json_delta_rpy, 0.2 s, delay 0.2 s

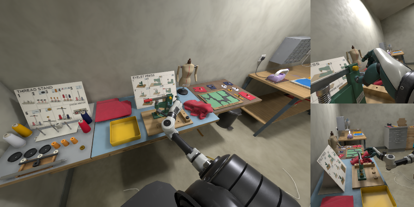R 485 -504 204, 84 -49 -25, -23 -73 65, 37, tips 16 10 124, 15 81 125, 6 42 73, -10 41 64, -22 39 57. Base. Head -35 39. Camera 75 -54 676, 62 -44 -65, -57 -82 1

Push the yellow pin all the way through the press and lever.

{"arm": {"position": {"x": -10.8, "y": 0.8, "z": 0.7}, "grip": 0.34, "ring": {"ring_x": 0.0, "ring_y": -1.0, "ring_z": 0.7}, "little": {"little_x": 0.4, "little_y": 0.0, "little_z": 1.0}}}
